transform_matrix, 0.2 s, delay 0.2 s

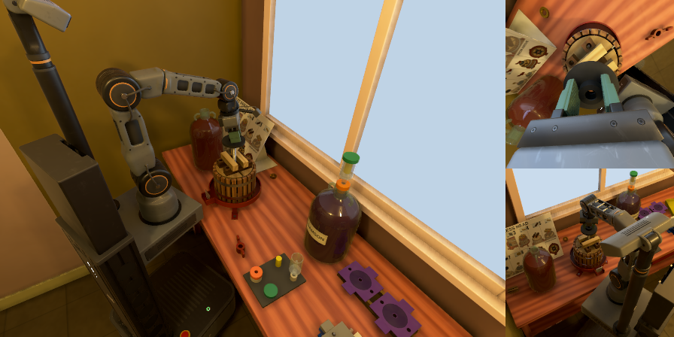R 378 -118 338, 11 -14 -98, -79 -61 0, 37. Base. Camera -303 -705 874, 64 47 -61, 60 -80 2
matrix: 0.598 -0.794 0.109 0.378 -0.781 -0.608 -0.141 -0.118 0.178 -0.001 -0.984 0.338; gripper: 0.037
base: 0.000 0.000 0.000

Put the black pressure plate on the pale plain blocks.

matrix: 0.606 -0.788 0.106 0.378 -0.777 -0.615 -0.133 -0.118 0.170 -0.002 -0.985 0.331; gripper: 0.000
